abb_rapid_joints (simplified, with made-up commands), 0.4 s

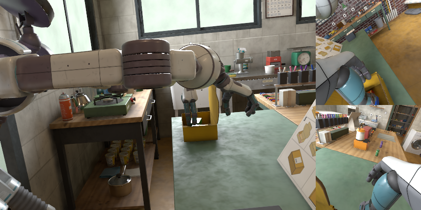R joints 121 34 -100 88 57 -54 89, 919 -62 956, 9 33 -94, 97 -26 0, 60, tips 21 18 153, 30 98 154, 6 98 155. L joints 95 35 -64 87 101 -79 -56, 743 61 912, 0 0 -100, 20 98 0, 40, tips 22 -28 153, 30 -88 155, 6 -89 154. Torso joints 416. Base. Camera 389 -1119 1280, 17 96 -23, 98 -20 -9
T_ROB_R: MoveAbsJ [120.9,34.4,-100.1,87.8,57.5,-53.9,88.9], v10, fine, tool0;
T_ROB_R: g_MoveTo 60.0;
T_ROB_R: Set_thumb [21.4,17.7,153.4];
T_ROB_R: Set_index [29.7,98.2,154.5];
T_ROB_R: Set_middle [5.9,98.1,154.5];
T_ROB_L: MoveAbsJ [95.3,35.1,-63.8,87.0,100.7,-79.0,-56.2], v10, fine, tool0;
T_ROB_L: g_MoveTo 40.5;
T_ROB_L: Set_thumb [21.5,-27.5,153.1];
T_ROB_L: Set_index [29.7,-88.0,154.6];
T_ROB_L: Set_middle [5.8,-88.7,154.4];
Set_torso [415.6];
Set_base [0.0,0.0,0.0];

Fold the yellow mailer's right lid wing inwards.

T_ROB_R: MoveAbsJ [120.9,34.3,-100.0,87.9,57.4,-53.9,89.1], v10, fine, tool0;
T_ROB_R: Set_thumb [21.5,17.6,153.4];
T_ROB_R: Set_index [29.7,98.5,154.5];
T_ROB_R: Set_middle [5.8,97.8,154.5];
T_ROB_L: MoveAbsJ [95.4,35.0,-63.8,86.8,100.7,-79.1,-56.3], v10, fine, tool0;
T_ROB_L: g_MoveTo 40.6;
T_ROB_L: Set_thumb [21.7,-27.4,153.1];
T_ROB_L: Set_middle [6.0,-89.0,154.4];
Set_base [0.1,0.1,0.0];
